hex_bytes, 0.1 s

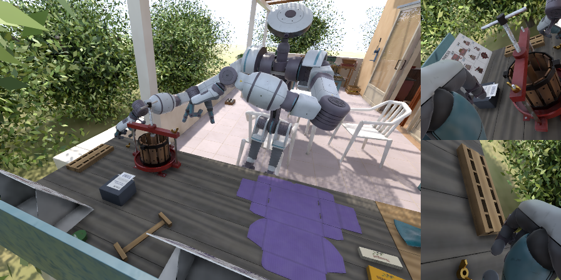R -559 663 1167, -13 95 29, -90 0 -43, 13, tips 24 35 133, 26 82 135, 9 54 93. L -45 388 883, -8 100 -1, 98 8 16, 85, tips 22 14 152, 21 -129 153, 9 -55 93. Base. Camera 743, 2 49 87, 100 -4 0

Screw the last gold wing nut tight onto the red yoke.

7FD7FD80982A89A8A1E3780080080080080080080080080080080080080080080047E800800800800800800800800800800800800
